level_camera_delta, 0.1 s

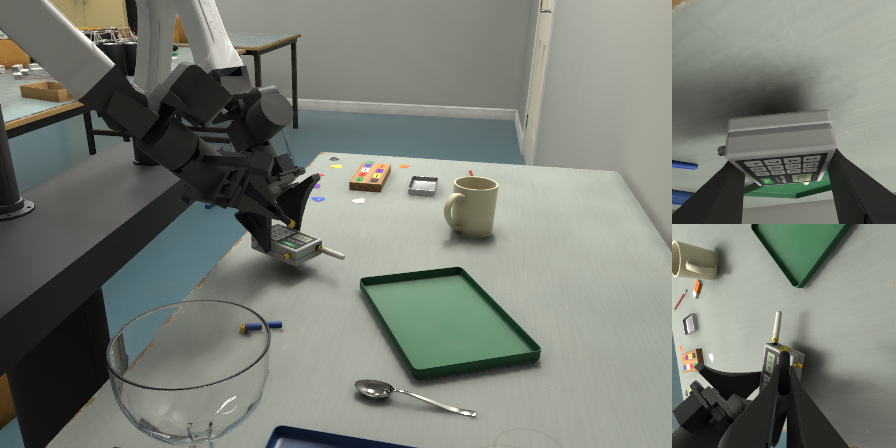R -85 304 775, 53 70 48, -42 71 -57, 8. L -91 404 907, 46 80 -38, 62 2 78, 65. Camera 448, 0 38 92, 100 0 0

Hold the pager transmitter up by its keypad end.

R500500500500500500492 L512482493495508511490
